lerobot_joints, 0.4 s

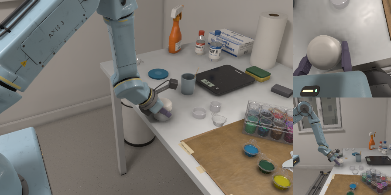R joints -20 53 6 118 -150 44 -26, 584 165 794, 67 -9 -74, -13 -99 0, 61. Torso joints 524. Camera 204 -439 1327, 38 74 -55, 89 -46 -1
{"j1.pos": -20.2, "j2.pos": 53.2, "j3.pos": 5.8, "j4.pos": 118.2, "j5.pos": -150.4, "j6.pos": 44.4, "j7.pos": -25.5, "grip.pos": 85, "t1.pos": 524.2}

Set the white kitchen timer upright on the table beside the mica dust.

{"j1.pos": -20.6, "j2.pos": 49.0, "j3.pos": 5.4, "j4.pos": 119.5, "j5.pos": -146.9, "j6.pos": 41.6, "j7.pos": -27.4, "grip.pos": 71, "t1.pos": 524.2}
